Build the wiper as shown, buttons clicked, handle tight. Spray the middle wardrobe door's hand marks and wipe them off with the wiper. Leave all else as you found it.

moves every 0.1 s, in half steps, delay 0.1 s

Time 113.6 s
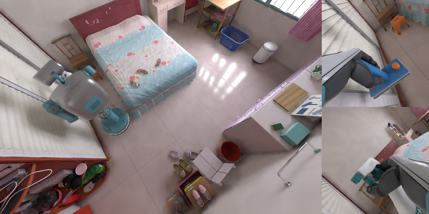C566 R153790511416499554554491584031t513520624i520571625m504560624e248794480 L171885431500600500574500433021t515474624i521437625m504438625e227815357

Rt501503500i500499500m500500499
Ri500499500m501500499
Rt501505500i501498500m501499499
Rt502507499
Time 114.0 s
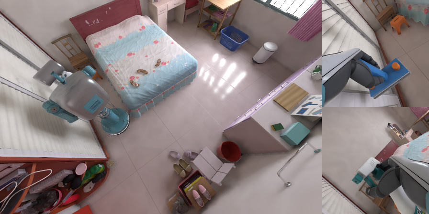C566 R153790511416499554554491584038t513516624i519574625m504563624e248794480 L171884431500600500574500433021t515474624i521437625m504438625e227815357

Rt502508499i501496499m501498498
Rt502509499
Ri501495499m500497498
Rt501509499
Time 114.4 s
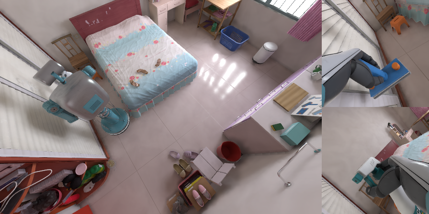C566 R153790511416499554554492584036t514518623i520574625m505564623e248794480 L171885431500600500574500433021t515474624i521437625m504438625e227815357

Ri500495499m500497499
Rt501509499i500494500m501496499
hold
Rt502509499
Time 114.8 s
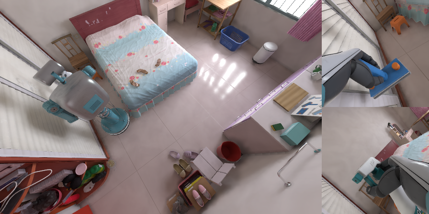C566 R153790511416499554554492584033t514520623i520573625m505563623e248794480 L171885431500600500574500433021t515474624i521437625m504438625e227815357

Ri501494499
Rt502505501i502497500m500501501
Rt502504501
Rt501507500i501496500
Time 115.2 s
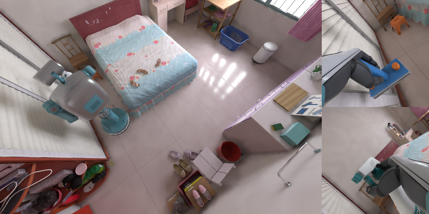C566 R153790511416499554554491584034t514519624i520573625m505563624e248794480 L171885431500600500574500433021t515474624i521437625m504438625e227815357

Rt501510499m500499500
Ri500494499
Rt502509499
Rm500498499
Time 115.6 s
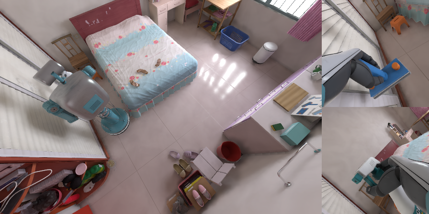C566 R153790511416499554554492584034t513520624i520574625m505564625e248794480 L171885431500600500574500433021t515474624i521437625m504438625e227815357

hold
hold
B499500498
B497500489
B494500474
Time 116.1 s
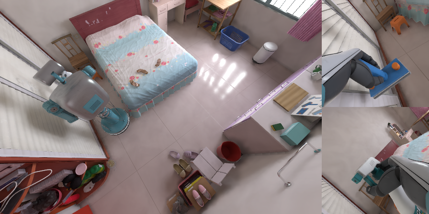C566 R153790511416499554554492584034t514520624i520573625m504564624e249794480 L171885431500600500574500433021t515474624i521437625m504438625e227815357

B491500459
B488500446
R502496500500500498500 B487500437
B486500433
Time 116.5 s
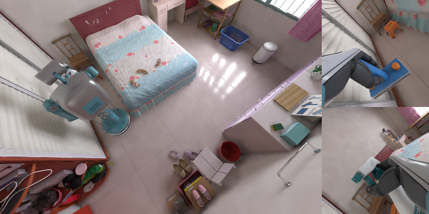C566 R171790524423499564564492576034t514520624i520573625m504564624e261794481 L179885442500600500566500425021t515474624i521437625m504438625e226815361

B486500433
B486500437
B488500446
R498496498 B491500457
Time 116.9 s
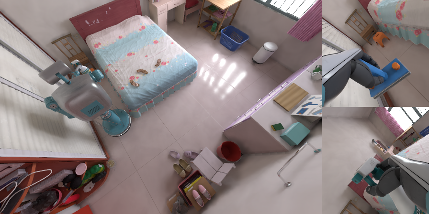C566 R204790540438500578578492562034t514520624i520573625m504564624e284794480 L195885458500600500549500413021t515474624i521437625m504438625e224815370

B494500471
B497500487
hold
hold
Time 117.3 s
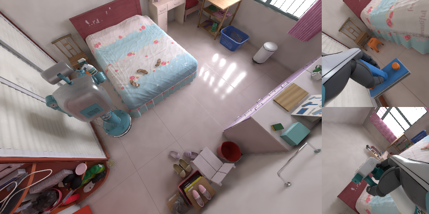C566 R220790545446500584584491554034t513520624i520573625m504564624e294794477 L204884464500600500541500409021t515474624i521437625m504438625e224815374

hold
hold
R511498493500492500500 L488478497497500508500e482498496
R520496488500484500500 L472454495492498515500e467496492
